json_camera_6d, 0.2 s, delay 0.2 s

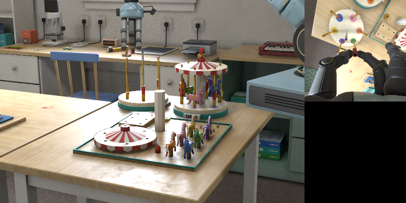R -84 -241 2057, 2 99 14, -1 14 -99, 9, tips 0 -18 175, 30 95 176, 0 14 177, -30 95 176. Base. Camera 575, -1 -97 -26
{"arm": {"position": [-0.084, -0.241, 2.057], "rotation": [1.000, -0.017, -0.015, -0.013, 0.139, -0.990], "gripper": 0.009, "thumb": [0.000, -0.018, 0.175], "index": [0.030, 0.095, 0.176], "middle": [0.000, 0.014, 0.177], "ring": [-0.030, 0.095, 0.176]}, "base": [0.000, 0.000, 0.000]}

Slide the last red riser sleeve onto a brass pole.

{"arm": {"position": [-0.111, -0.253, 2.115], "rotation": [1.000, -0.013, -0.016, -0.014, 0.149, -0.989], "gripper": 0.000, "thumb": [0.000, -0.008, 0.171], "index": [0.030, 0.094, 0.176], "middle": [0.000, 0.000, 0.171], "ring": [-0.030, 0.095, 0.176]}, "base": [0.000, 0.000, 0.000]}
